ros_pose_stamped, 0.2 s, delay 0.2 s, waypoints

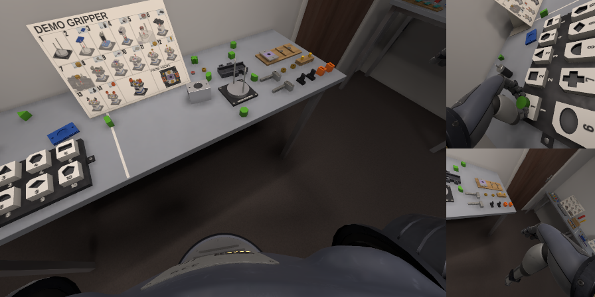R 340 -460 307, 0 0 -100, 87 -50 0, 96, tips 15 -12 123, 21 106 124, 4 106 125, -13 107 122, -28 104 102. L 384 735 47, 0 0 -100, -92 40 0, 22, tips 15 -29 124, 24 -65 125, 7 -67 125, -10 -43 56, -22 -42 51. Base. Camera 119 -11 506, 54 -8 -84, -15 -99 0
right_pose: {position: {x: 0.3403, y: -0.4602, z: 0.3075}, orientation: {x: -0.866, y: -0.501, z: -0.002, w: 0.000}}
right_gripper: {position: 0.0960}
right_thumb: {thumb_x: 0.0150, thumb_y: -0.0120, thumb_z: 0.1231}
right_index: {index_x: 0.0211, index_y: 0.1057, index_z: 0.1242}
right_middle: {middle_x: 0.0040, middle_y: 0.1063, middle_z: 0.1253}
right_ring: {ring_x: -0.0125, ring_y: 0.1067, ring_z: 0.1216}
right_little: {little_x: -0.0281, little_y: 0.1044, little_z: 0.1022}
left_pose: {position: {x: 0.3843, y: 0.7355, z: 0.0467}, orientation: {x: -0.550, y: 0.835, z: -0.001, w: 0.001}}
left_gripper: {position: 0.0224}
left_thumb: {thumb_x: 0.0155, thumb_y: -0.0286, thumb_z: 0.1238}
left_index: {index_x: 0.0237, index_y: -0.0653, index_z: 0.1250}
left_middle: {middle_x: 0.0066, middle_y: -0.0666, middle_z: 0.1251}
left_ring: {ring_x: -0.0102, ring_y: -0.0426, ring_z: 0.0562}
left_little: {little_x: -0.0219, little_y: -0.0418, little_z: 0.0513}
base: {forward: 0.0000, left: 0.0000, turn_left: 0.000}

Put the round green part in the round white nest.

right_pose: {position: {x: 0.3402, y: -0.4601, z: 0.3072}, orientation: {x: -0.865, y: -0.501, z: -0.002, w: 0.001}}
right_thumb: {thumb_x: 0.0149, thumb_y: -0.0120, thumb_z: 0.1231}
left_pose: {position: {x: 0.3841, y: 0.7354, z: 0.0460}, orientation: {x: -0.549, y: 0.836, z: 0.000, w: 0.001}}
left_gripper: {position: 0.0217}
left_thumb: {thumb_x: 0.0154, thumb_y: -0.0274, thumb_z: 0.1238}
left_index: {index_x: 0.0236, index_y: -0.0658, index_z: 0.1250}
left_ring: {ring_x: -0.0103, ring_y: -0.0428, ring_z: 0.0561}
left_little: {little_x: -0.0214, little_y: -0.0416, little_z: 0.0514}
base: {forward: -0.0001, left: 0.0000, turn_left: -0.001}
